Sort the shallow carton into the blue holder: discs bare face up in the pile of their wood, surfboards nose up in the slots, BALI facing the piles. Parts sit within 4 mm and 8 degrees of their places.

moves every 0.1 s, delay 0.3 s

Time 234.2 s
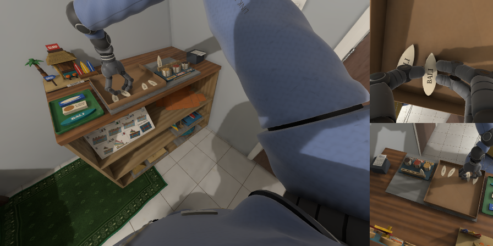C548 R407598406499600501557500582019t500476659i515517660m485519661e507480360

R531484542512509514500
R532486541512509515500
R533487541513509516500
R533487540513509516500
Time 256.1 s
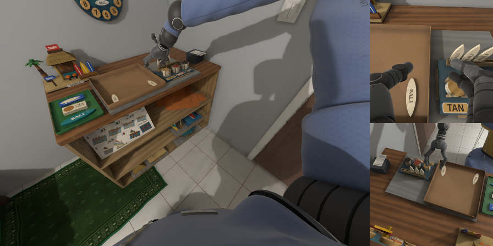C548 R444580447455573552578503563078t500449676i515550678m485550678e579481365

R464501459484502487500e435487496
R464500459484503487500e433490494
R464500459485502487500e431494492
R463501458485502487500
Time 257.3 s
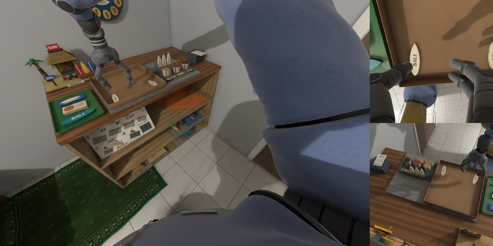C548 R405587399503600503584496555078t500449676i515550678m485550678e504474355

hold
hold
hold
R501504499
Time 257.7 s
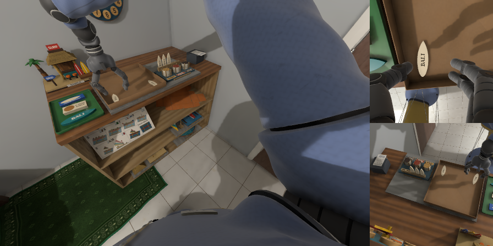C548 R403591396503600502584496554078t500449676i515550678m485550678e501477355

R502510499
R501515499
R500517500
R502515501
R506511503
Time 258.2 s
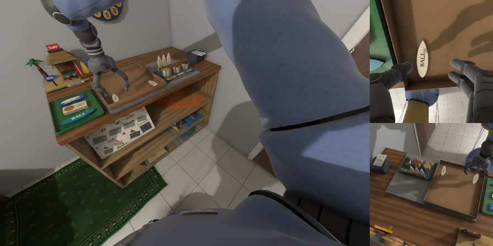C548 R403594396503600502584497555078t500449676i515550678m485550678e502479357

R510505505
R513501507
R514499508
R513498508t500500501
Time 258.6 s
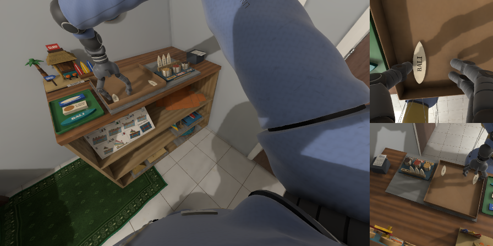C548 R405600397503600502584497555078t500449676i515550678m485550678e504481359

R506494504
R500490499
R497492497
R498496498
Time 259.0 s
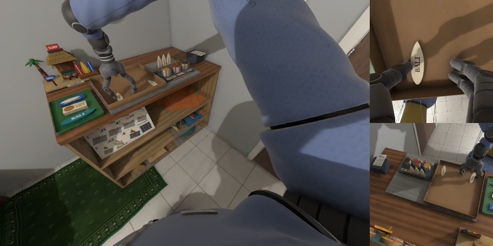C548 R410600401503600502584497554079t500448677i515550678m485550678e508481361

hold
hold
R499494499t500504499i500496499m500496499
R496491499t500510491i500488487m500488487
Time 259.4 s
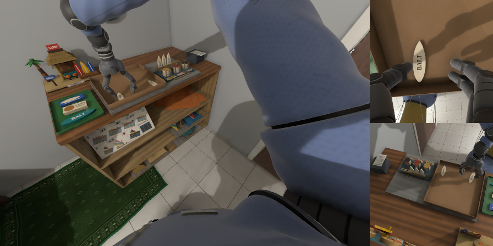C548 R410598400503600502584497555078t500448677i515550678m485550678e508480360

R487493499499500501500t500512486i500488486m500488486
R480499498498500502500t500512484i500488485m500488485
R482503499t500510489i500490492m500489492
R488503499500500501500t500506495i500491496m500490496
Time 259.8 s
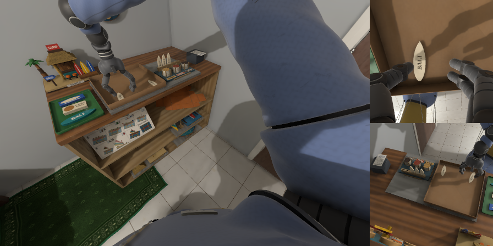C548 R409596400503600502584497554061t500456672i515540671m485540671e506479359

R494501499i500496499m500496499
R498499499t500502500i500497500m500497500
Rt500501502i500499500m500499500
Rt500499502i500495499m500496499
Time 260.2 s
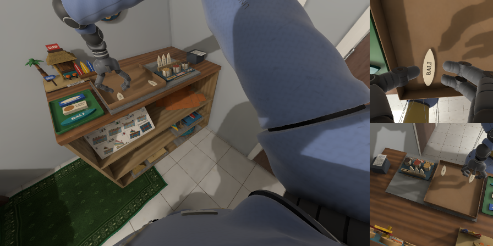C548 R402597400501600500584500555037t500468658i515528660m485528660e502482359

Rt500502500i500499500m500499500
Rt500506497i500498499m500498499
Rt500504499i500501501m500501501
hold
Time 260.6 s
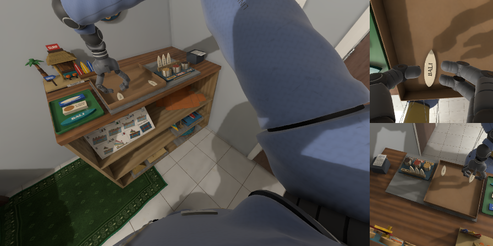C548 R402597400500600500584500555034t500468660i515525660m485525660e502482359

hold
hold
R499504498
R499509498
R499513498
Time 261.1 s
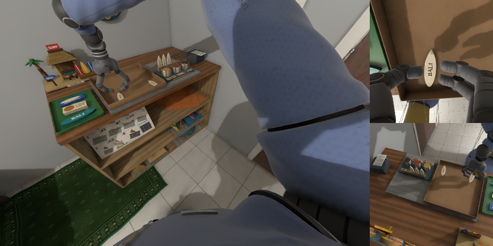C548 R402597400500600500584500555030t500473659i515526660m485526660e502482359

R499514498
R500513498
R500510499
R499505499
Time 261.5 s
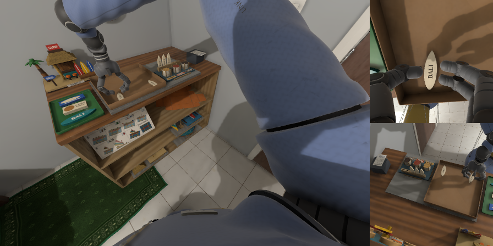C548 R402602400500600500584500555030t500473659i515526660m485526660e502485360

hold
hold
R500499499
hold
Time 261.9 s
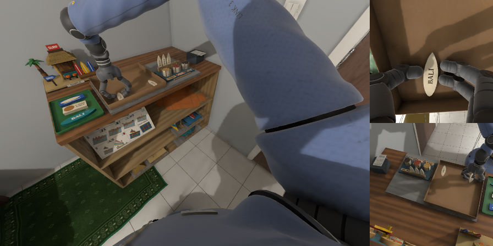C548 R402606400500600500584500555030t500473659i515526660m485526660e501486361

hold
hold
R500499499
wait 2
Rt500508500i500494500m500495500
Rt500510500
Rt500505500i500494500m500494500
Rt500497499i500494499m500499499
